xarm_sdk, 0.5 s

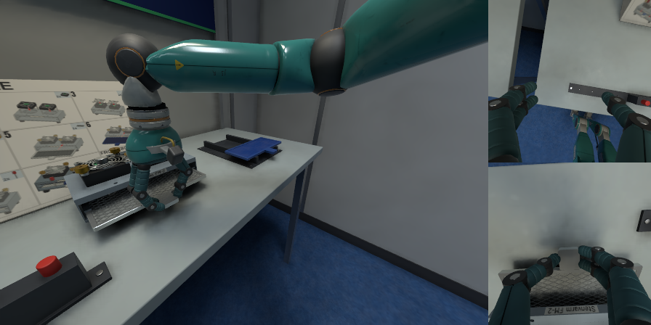R 489 -116 43, 3 2 -100, -18 98 1, 26, tips 0 -22 145, 12 20 146, -12 21 146. L 372 335 196, 28 7 -96, 30 -96 1, 98, tips 0 58 146, 12 -57 147, -12 -57 146. Base. Head -40 25. Camera 178 -60 250, 69 -59 -42, -65 -76 0
right.set_servo_cartesian([489.5, -116.3, 43.5, 179.4, 2.1, -169.6])
right.set_gripper_position(174)
right.move_thumb(0.0, -22.4, 144.9)
right.move_index(11.5, 20.4, 146.2)
right.move_middle(-11.5, 20.5, 146.4)
left.set_servo_cartesian([372.0, 335.2, 196.0, 179.3, -16.6, 17.4])
left.set_gripper_position(661)
left.move_thumb(0.0, 58.3, 145.5)
left.move_index(11.5, -57.0, 146.6)
left.move_middle(-11.5, -57.0, 146.5)
base.move(0.0, 0.0, 0.0)
head.move(-40.3, 25.0)

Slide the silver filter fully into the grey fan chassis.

right.set_servo_cartesian([528.3, -109.2, 42.1, 179.1, 2.5, -170.2])
right.set_gripper_position(73)
right.move_thumb(0.0, 1.9, 134.7)
right.move_index(11.5, -0.3, 138.5)
right.move_middle(-11.5, -1.2, 137.4)
left.set_servo_cartesian([372.0, 335.3, 195.9, 179.3, -16.5, 17.4])
left.set_gripper_position(668)
left.move_thumb(0.0, 58.8, 145.4)
left.move_index(11.5, -57.6, 146.4)
left.move_middle(-11.5, -57.7, 146.3)
base.move(0.1, -0.1, 0.0)
